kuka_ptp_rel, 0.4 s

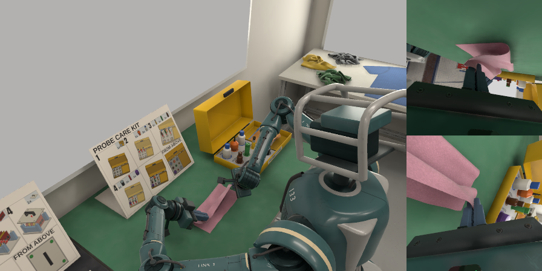R joints 102 25 -123 124 57 -95 52, 423 -173 842, 50 -44 -75, 59 -45 66, 2. L joints 74 36 -91 83 135 -69 90, 424 38 843, -42 -71 -57, 86 -52 1, 2. Torso joints 323. Base. Camera -57 705 1753, 49 -67 -56, -81 -59 0

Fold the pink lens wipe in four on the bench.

R: PTP_REL {A1 3.12, A2 1.16, A3 2.49, A4 -2.16, A5 3.77, A6 0.27, A7 -5.87}
R: GRIP(0.0)
L: PTP_REL {A1 1.62, A2 -0.61, A3 1.52, A4 -2.29, A5 1.37, A6 -0.84, A7 2.56}
L: GRIP(0.0)
